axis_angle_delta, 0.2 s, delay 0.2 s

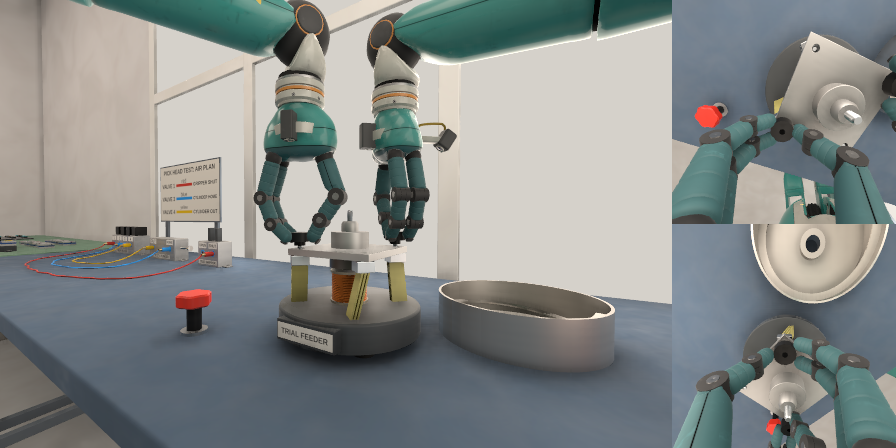R 586 -27 133, 1 0 -100, -95 -30 -1, 21, tips 0 -20 145, 12 19 147, -12 19 146. L 547 89 130, 0 0 -100, -16 -99 0, 16, tips 0 17 145, 12 -17 146, -12 -15 146. Base. Camera 187 9 145, 99 10 -2, 10 -99 0

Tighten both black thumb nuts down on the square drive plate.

right position: 0.0 0.0 -0.2; rotation: 0.01 -0.01 1.00 4.0; gripper: 0.2; thumb: 0.0 0.8 -0.3; index: 0.0 -0.6 -0.2; middle: 0.0 -0.6 -0.1
left position: 0.1 0.0 0.2; rotation: 0.02 0.04 -1.00 4.2; gripper: 2.4; thumb: 0.0 0.4 0.0; index: 0.0 -0.4 0.0; middle: 0.0 -0.4 0.0
base: 0.0 0.0 0.0
